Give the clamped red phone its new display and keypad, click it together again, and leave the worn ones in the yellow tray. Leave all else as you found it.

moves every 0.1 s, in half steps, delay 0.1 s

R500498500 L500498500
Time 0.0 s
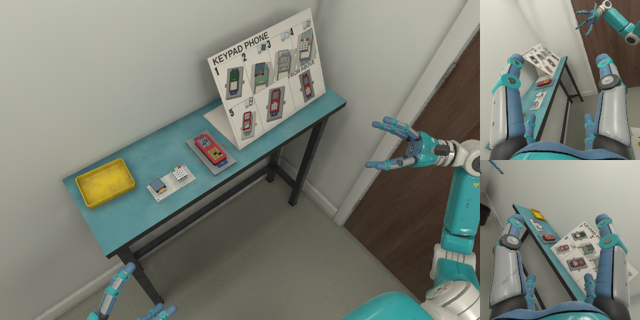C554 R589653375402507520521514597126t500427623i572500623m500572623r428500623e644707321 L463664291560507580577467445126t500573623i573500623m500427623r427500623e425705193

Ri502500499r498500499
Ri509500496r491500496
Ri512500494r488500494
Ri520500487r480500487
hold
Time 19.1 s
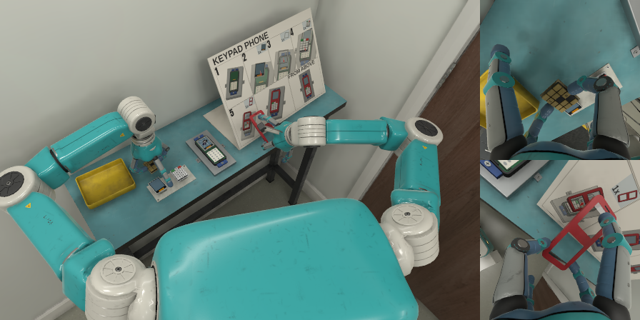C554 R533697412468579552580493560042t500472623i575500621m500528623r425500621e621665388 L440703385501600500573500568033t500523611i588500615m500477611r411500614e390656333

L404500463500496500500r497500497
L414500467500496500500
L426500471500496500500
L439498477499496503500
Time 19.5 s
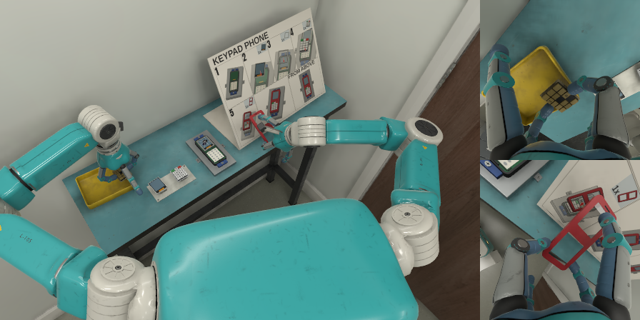C554 R533697411468579552580493560042t500472623i575500621m500528623r425500621e621665388 L421703379501600500571500570033t500523611i589500614m500477611r412500615e381653318

L455498484
L472498490
hold
hold
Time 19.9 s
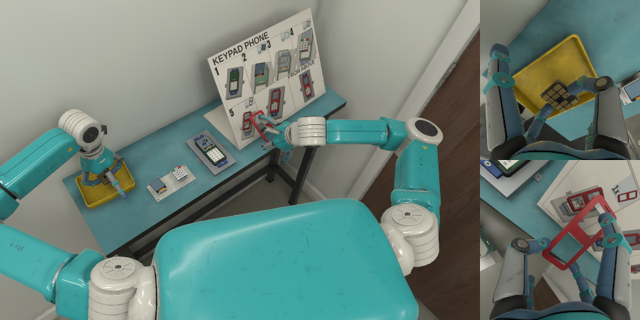C554 R533697411468579552580493560042t500472623i575500621m500528623r425500621e621665388 L414703376500600499570501571033t500523611i589500614m500477611r412500615e380651313

hold
L501510497
L501524497
L501534497
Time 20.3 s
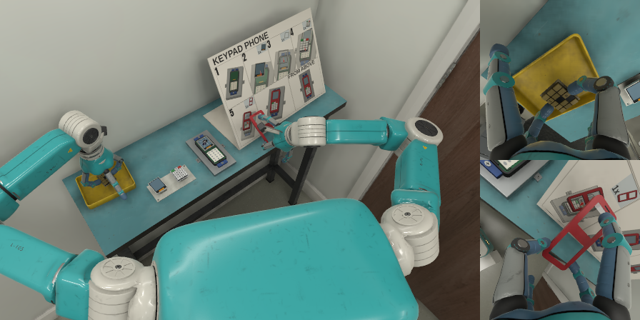C554 R533697411468579552580493560042t500472623i575500621m500528623r425500621e621665388 L415706376500600499570501571033t500523611i589500614m500477611r412500615e380652313

L501534497
L501528497
L501518497
L501508497
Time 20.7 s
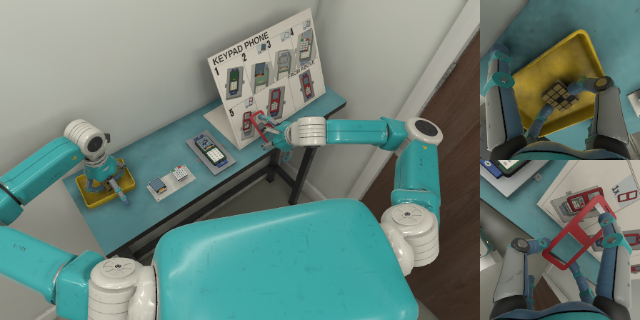C554 R533697411468579552580493560042t500472623i575500621m500528623r425500621e621665388 L415712376500600499570501571033t500523611i589500614m500477611r412500615e380655313

Lt500499500r496500497
Lm500501500r499500499
Lt500501500m500499500r501500500
Lt500502500m500497500r501500501
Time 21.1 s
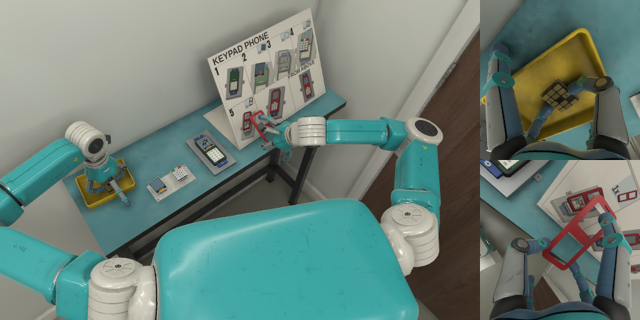C554 R533697411468579552580493560042t500472623i575500621m500528623r425500621e621665388 L415713376500600499570501571033t500524611i589500614m500477611r412500615e380655313

Lt500504500m500496500r502500502
Lt500503500m500497500
Lr501500501
Lr499500499
